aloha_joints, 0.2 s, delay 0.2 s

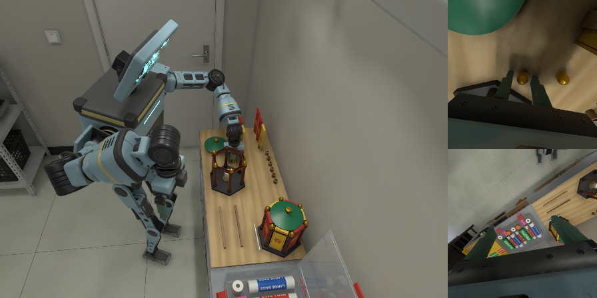R joints 165 52 -132 75 -58 115 -165, 378 -453 593, 0 0 -100, 0 100 0, 110. L joints 85 45 -112 95 80 -51 -15, 439 230 29, 6 -16 -98, 93 36 0, 35. Torso joints 517. Base. Camera 605 -877 1273, -14 68 -72, 97 24 4
[1.476, 0.778, -1.949, 1.656, 1.390, -0.886, -0.266, 0.32, 2.874, 0.903, -2.299, 1.303, -1.018, 2.009, -2.875, 1.00, 0.517, 0.000, 0.000, 0.000]

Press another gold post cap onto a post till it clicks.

[1.477, 0.779, -1.948, 1.657, 1.390, -0.887, -0.266, 0.00, 2.873, 0.903, -2.299, 1.303, -1.018, 2.009, -2.875, 1.00, 0.517, 0.000, 0.000, 0.000]
